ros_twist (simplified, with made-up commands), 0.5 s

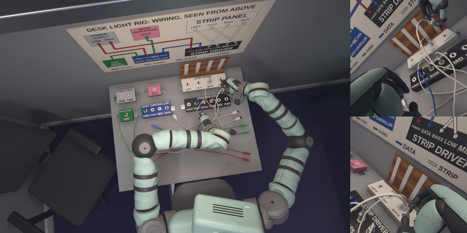R 625 -171 139, -9 35 -93, 97 25 0, 4, tips 14 26 90, 15 48 92, 6 38 52. L 481 -56 129, 0 1 -100, -94 -33 -1, 11, tips 14 -23 91, 14 -57 91, 5 -36 62. Base. Camera 358 86 1150, 17 -1 -99, -15 -99 -2

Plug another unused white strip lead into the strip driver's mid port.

right_twist: {linear: {x: -0.009, y: -0.008, z: -0.074}, angular: {x: 0.59, y: 0.10, z: -0.34}}
right_gripper: {position: 0.000}
right_thumb: {thumb_x: 0.000, thumb_y: 0.000, thumb_z: 0.000}
right_index: {index_x: 0.000, index_y: 0.000, index_z: 0.000}
right_middle: {middle_x: 0.000, middle_y: 0.000, middle_z: 0.000}
left_twist: {linear: {x: 0.000, y: -0.005, z: -0.013}, angular: {x: 0.00, y: 0.00, z: 0.03}}
left_gripper: {position: 0.011}
left_thumb: {thumb_x: 0.000, thumb_y: 0.000, thumb_z: 0.000}
left_index: {index_x: 0.000, index_y: 0.000, index_z: 0.000}
left_middle: {middle_x: 0.000, middle_y: 0.000, middle_z: 0.000}
cmd_vel: {linear: {x: 0.000, y: 0.000}, angular: {z: 0.000}}
